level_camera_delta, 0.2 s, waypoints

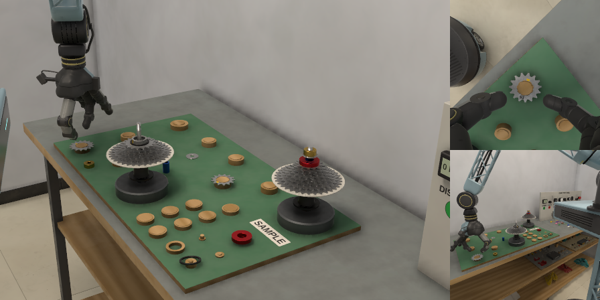R -377 669 1560, 0 100 0, 24 0 97, 55, tips 0 -40 163, 30 125 157, 0 38 166, -30 125 157. Camera 740, 0 42 91, 100 -1 0

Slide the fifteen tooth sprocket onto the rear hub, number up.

R501521500500500499500t500500500i500500500m500500500r500500500
